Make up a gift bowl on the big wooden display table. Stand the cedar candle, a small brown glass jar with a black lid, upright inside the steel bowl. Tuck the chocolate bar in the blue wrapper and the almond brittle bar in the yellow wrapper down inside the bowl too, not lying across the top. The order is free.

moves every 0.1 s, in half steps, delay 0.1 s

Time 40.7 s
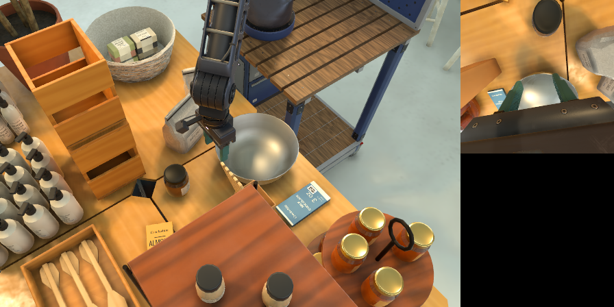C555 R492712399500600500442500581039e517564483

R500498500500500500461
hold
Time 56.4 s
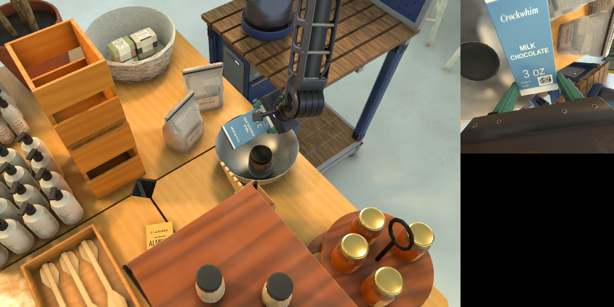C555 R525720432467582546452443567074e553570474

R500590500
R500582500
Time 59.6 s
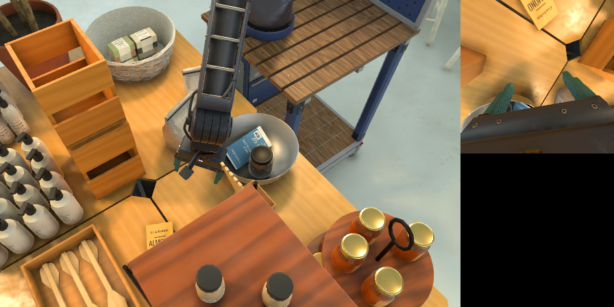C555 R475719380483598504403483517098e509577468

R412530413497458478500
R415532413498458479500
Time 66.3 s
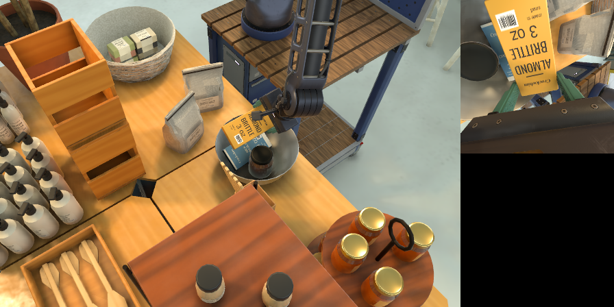C555 R525719433468583545451444567074e554567477

R500576500499500502500
R500570500e519544454
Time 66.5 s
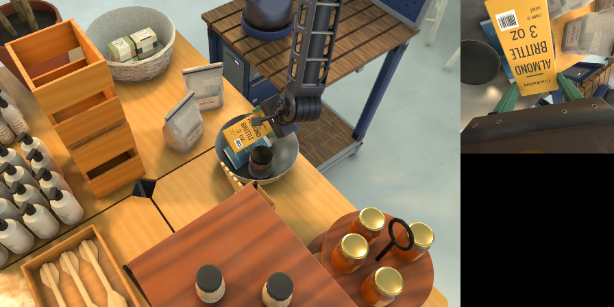C555 R525727433468583546451444567074e555573470

R500560500
R500546500
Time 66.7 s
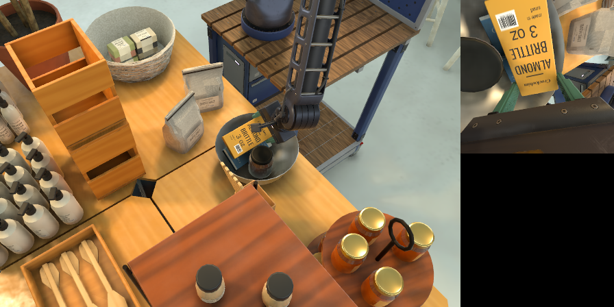C555 R525733433467583546452444567074e557577467

R500534500500500500514
R500520500500500500511
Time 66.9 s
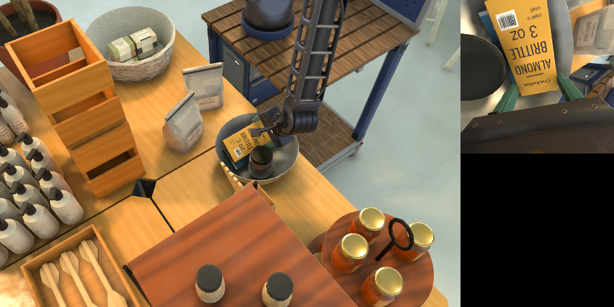C555 R525737433467583545452444567074e557579464

hold
hold
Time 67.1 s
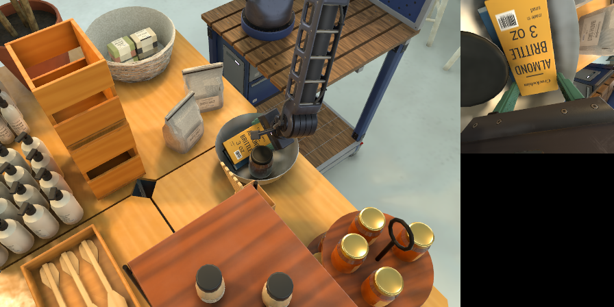C555 R525739433467583546452444567074e557580464

hold
R500500500
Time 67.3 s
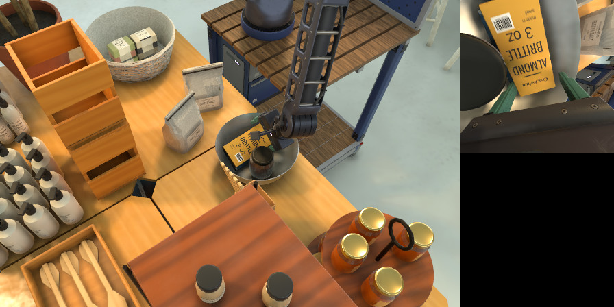C555 R525739433467583545452444567085e557580464

hold
hold
R506482492
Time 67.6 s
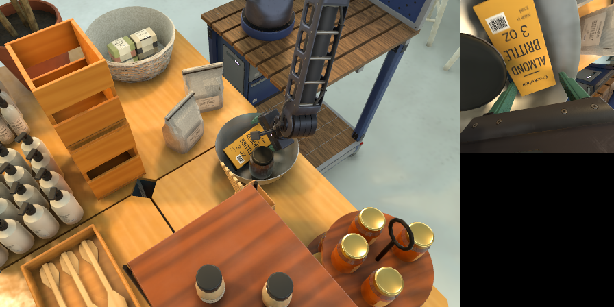C555 R525739433467583545452444567085e557580464

R512462484
R513434482
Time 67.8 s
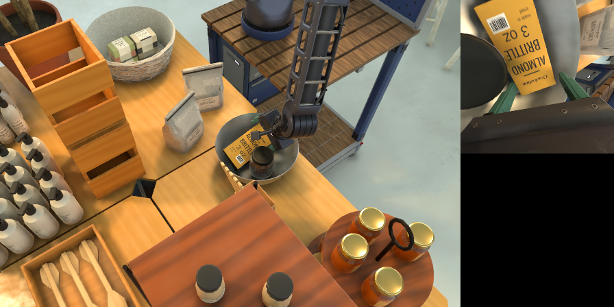C555 R526736432467583545452444567085e557578465

R509414487
R505400496495500496500
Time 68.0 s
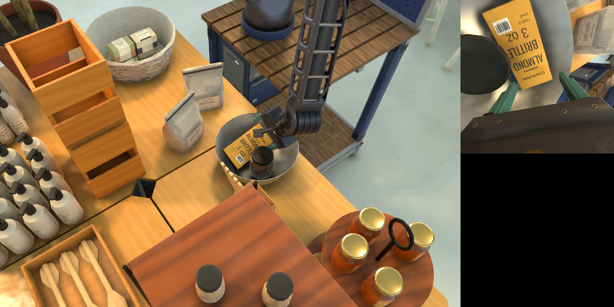C555 R527730430467583545452444567085e557575469

R503396502489500492525
R500406510479500485500
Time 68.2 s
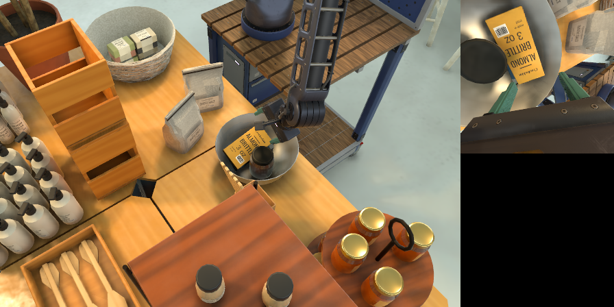C555 R527721430469585543451447569085e555568476

R501422516471500479500
R500432520466500475500
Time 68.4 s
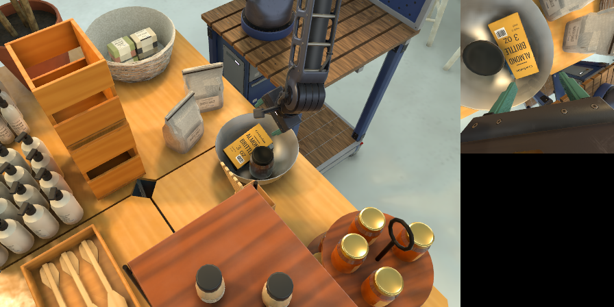C555 R527715431472588538449453572093e553565481

R502436521465500474500
R501436523465500474500
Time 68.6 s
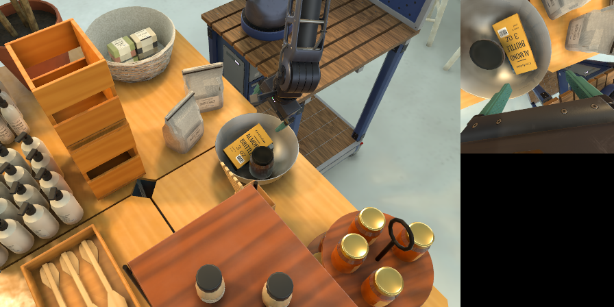C555 R527708433481595526445467577110e546555496

R503436522466500475500
R503438517467500478500
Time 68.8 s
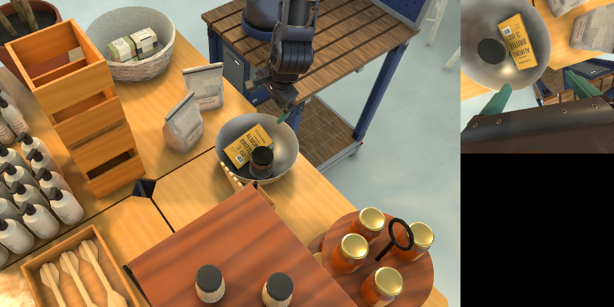C555 R527704434487597519443477579110e544553501

R502440511470502480500
R502446507477500483500
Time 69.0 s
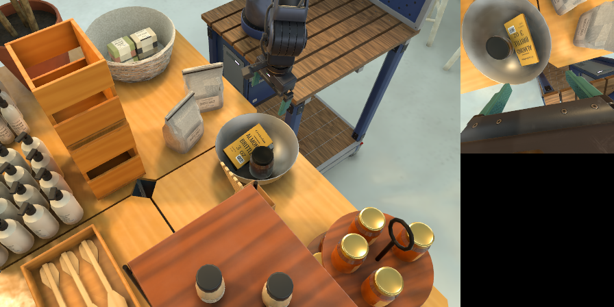C555 R528698436494600507442491581110e539547516

R502454504484500488500
R502470501
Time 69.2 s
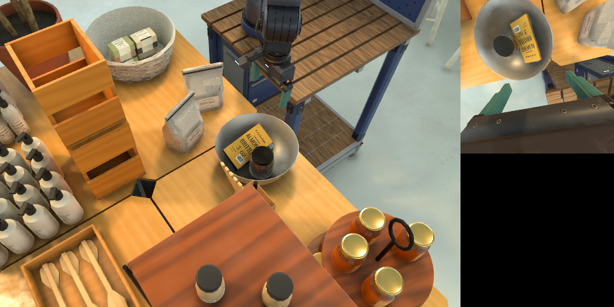C555 R528693437499600502442498581110e538545523

hold
hold
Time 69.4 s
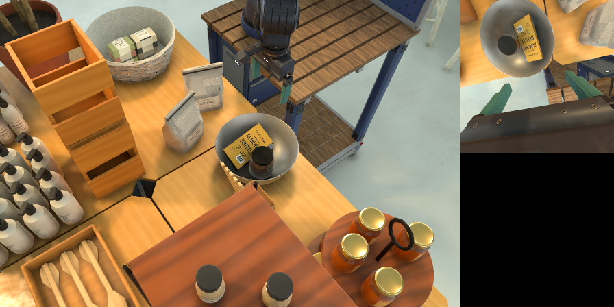C555 R528692437499600500442500581110e537544525

hold
hold
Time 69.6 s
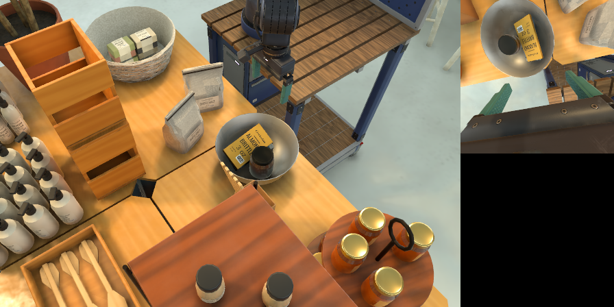C555 R528691437500600500442500581110e537544525

hold
hold
